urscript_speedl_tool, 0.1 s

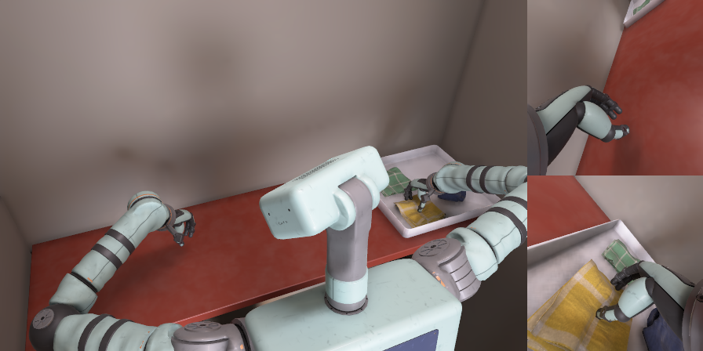R 466 930 999, 0 100 0, -35 0 94, 46, tips 13 9 105, 18 69 106, 4 67 106. L -213 840 773, 0 100 0, -41 0 -91, 22, tips 13 -22 104, 18 -56 106, 3 -56 105. Base. Camera 947, -1 63 77, 100 1 0

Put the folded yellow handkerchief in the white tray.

speedl(in_tool([0.000, 0.000, 0.000, 0.00, 0.00, 0.00]), a=5) # right
rq_move(39) # right
set_thumb([0.000, -0.013, -0.001]) # right
set_index([-0.002, -0.034, 0.012]) # right
set_middle([-0.002, 0.020, 0.005]) # right
speedl(in_tool([0.000, 0.000, 0.000, 0.00, 0.00, 0.00]), a=5) # left
rq_move(185) # left
set_thumb([0.000, 0.000, 0.000]) # left
set_index([0.000, 0.000, 0.000]) # left
set_middle([0.000, 0.000, 0.000]) # left
set_base([0.000, 0.000, 0.00])
